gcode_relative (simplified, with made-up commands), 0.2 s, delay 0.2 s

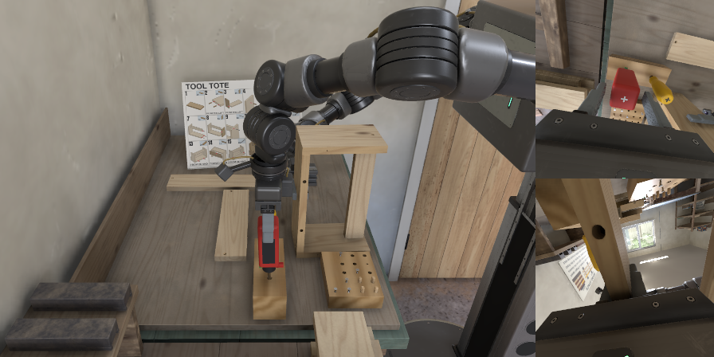R 541 2 176, -5 100 0, -100 -5 0, 18. L 622 205 232, 0 0 -100, -2 -100 0, 64. Base. Camera 631 883 741, -1 -86 -51, -100 1 1

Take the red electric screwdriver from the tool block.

T1 G91 G1 X0.0 Y0.0 Z0.0 A0.0 B0.0 C0.0 S0.0
T2 G91 G1 X0.2 Y0.2 Z-20.9
